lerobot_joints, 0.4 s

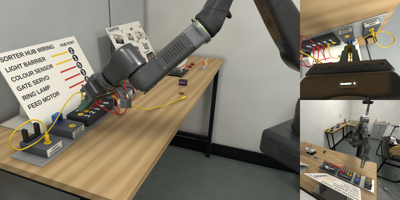R joints -66 54 76 -66 24 97, 454 628 127, 57 40 -72, -46 88 12, 11. Torso joints 460. Base. Camera -293 855 465, 78 -49 -39, -53 -85 0
{"j1.pos": -66.2, "j2.pos": 53.9, "j3.pos": 76.3, "j4.pos": -65.8, "j5.pos": 23.6, "j6.pos": 97.4, "grip.pos": 10, "t1.pos": 459.9, "forward.pos": 0.0, "left.pos": 0.0, "turn_left.pos": 0.0}

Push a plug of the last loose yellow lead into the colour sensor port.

{"j1.pos": -60.5, "j2.pos": 61.8, "j3.pos": 71.4, "j4.pos": -96.3, "j5.pos": 19.7, "j6.pos": 113.5, "grip.pos": 0, "t1.pos": 460.0, "forward.pos": 0.1, "left.pos": 0.1, "turn_left.pos": 0.0}
